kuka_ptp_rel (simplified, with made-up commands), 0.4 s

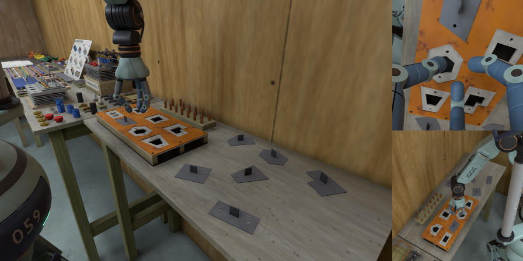R joints -62 27 120 -13 29 47, 176 375 66, 0 1 -100, 89 45 0, 29, tips 0 -23 146, 20 11 146, -19 11 147. Torso joints 279. Base. Camera 343 -292 289, 2 91 -42, 100 -3 -2

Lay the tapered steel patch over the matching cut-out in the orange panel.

PTP_REL {A1 12.48, A2 -2.19, A3 0.74, A4 1.29, A5 0.22, A6 10.25}
GRIP(29.1)
